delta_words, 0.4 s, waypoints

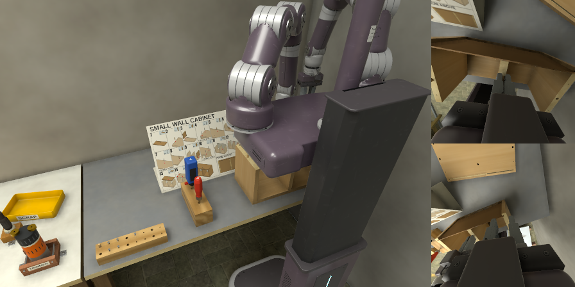R 401 537 1110, 0 100 -1, 99 0 17, 26. L 264 637 967, 0 100 0, 93 0 37, 6. Base. Camera 1659, -1 57 82, 100 2 0

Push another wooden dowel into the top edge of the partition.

R away 1 L left 2 near 2 tipaway 0 close 6 B500500500
